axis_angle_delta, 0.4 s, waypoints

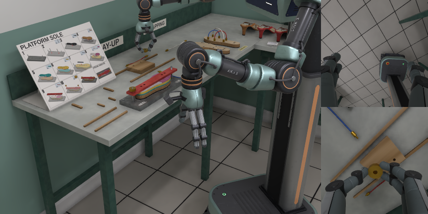R 408 -577 912, 0 -1 -100, 100 -7 0, 21, tips 0 -20 145, 12 18 146, -12 18 147. L 527 333 972, 0 0 -100, 0 -100 0, 126, tips 0 75 145, 12 -74 147, -12 -74 147. Base. Camera 913 1260 1584, -27 -84 -47, -95 31 -2

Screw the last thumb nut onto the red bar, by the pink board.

right position: -1.4 4.7 0.7; rotation: 0.01 0.00 1.00 42.5; gripper: 0.6; thumb: 0.0 0.9 -0.3; index: 0.0 -0.6 -0.2; middle: 0.0 -0.9 -0.3
left position: 0.0 0.0 0.0
base: 0.0 0.0 0.0
